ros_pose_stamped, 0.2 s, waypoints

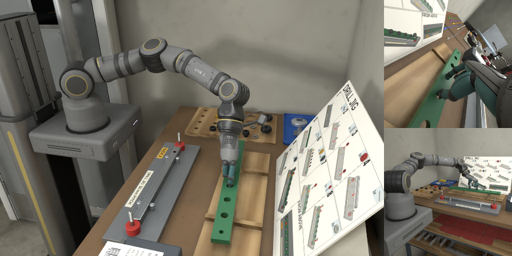R 580 -181 53, 0 0 -100, 0 -100 0, 14, tips 15 20 105, 16 59 106, 4 34 54. Base. Camera 666 -793 534, -25 84 -48, 96 26 -4
pose: {position: {x: 0.5802, y: -0.1811, z: 0.0533}, orientation: {x: 1.000, y: -0.002, z: -0.002, w: 0.002}}
gripper: {position: 0.0143}
thumb: {thumb_x: 0.0145, thumb_y: 0.0196, thumb_z: 0.1046}
index: {index_x: 0.0163, index_y: 0.0592, index_z: 0.1057}
middle: {middle_x: 0.0043, middle_y: 0.0338, middle_z: 0.0540}
base: {forward: 0.0000, left: 0.0000, turn_left: 0.000}

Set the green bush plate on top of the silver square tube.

pose: {position: {x: 0.5704, y: -0.1816, z: 0.0815}, orientation: {x: 1.000, y: -0.002, z: 0.000, w: -0.002}}
gripper: {position: 0.0000}
thumb: {thumb_x: 0.0177, thumb_y: 0.0491, thumb_z: 0.0933}
index: {index_x: 0.0166, index_y: 0.0312, index_z: 0.0945}
middle: {middle_x: 0.0043, middle_y: 0.0337, middle_z: 0.0540}
base: {forward: -0.0001, left: 0.0000, turn_left: 0.000}
